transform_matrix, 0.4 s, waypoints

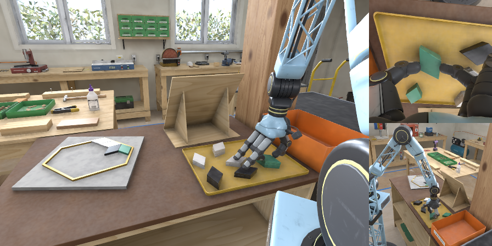R 201 -506 915, 0 0 -100, 69 72 0, 38, tips 0 -33 158, 30 122 159, 0 29 160, -30 119 162. Base. Camera 197 210 1329, 41 -82 -39, -89 -45 1
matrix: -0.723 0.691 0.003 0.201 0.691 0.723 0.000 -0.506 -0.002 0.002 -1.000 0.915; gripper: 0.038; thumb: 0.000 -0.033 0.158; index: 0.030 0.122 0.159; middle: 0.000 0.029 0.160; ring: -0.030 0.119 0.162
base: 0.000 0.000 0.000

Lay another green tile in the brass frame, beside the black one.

matrix: -0.723 0.691 0.003 0.202 0.691 0.723 0.000 -0.506 -0.002 0.002 -1.000 0.919; gripper: 0.023; thumb: 0.000 -0.031 0.158; index: 0.030 0.115 0.165; middle: 0.000 0.025 0.159; ring: -0.030 0.118 0.163
